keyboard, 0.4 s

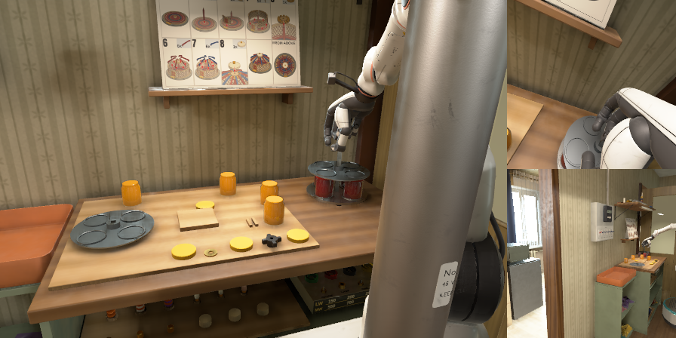R 236 275 1002, -19 98 -1, -8 -1 100, 24, tips 23 35 155, 24 98 156, 9 62 106, -14 57 94, -30 55 85. Base. Camera 443, 0 32 95, 100 -1 0

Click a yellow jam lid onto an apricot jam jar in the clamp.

> a21 f40 s26 i1 l9
